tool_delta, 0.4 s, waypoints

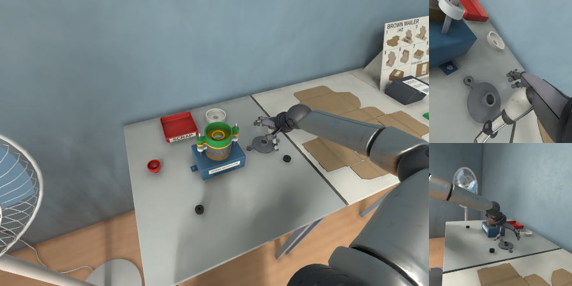R 187 543 519, 0 100 1, -37 -1 93, 81, tips 11 -29 91, 18 109 91, 4 106 94, -13 98 94. Base. Head -22 48. Camera 581, 0 74 67, 100 0 0

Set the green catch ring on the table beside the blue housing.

R509500492t502507506i500488508m500493505r502500503 B500500500 E501500
